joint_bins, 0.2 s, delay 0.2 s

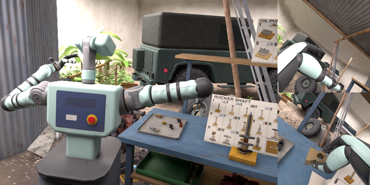R joints 96 121 -106 105 -110 25 -144, 464 -571 191, 32 3 -95, 89 -34 30, 15, tips 14 20 104, 12 57 105, 6 38 53. L joints 24 65 12 119 108 -19 63, 482 253 430, 22 -97 15, -89 -26 -37, 81, tips 13 10 103, 18 -89 104, 3 -89 105. Torso joints 239. Base. Camera -983 -384 633, 96 13 -26, 15 -99 5

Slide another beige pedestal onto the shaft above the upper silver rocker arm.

123 137 145 124 113 162 131 0 128 128 128 128 128 128 128 128 128 128 128 128 128 128 128 128 255 128 128 128 128 128 128 128 128 128 128 128 128 128
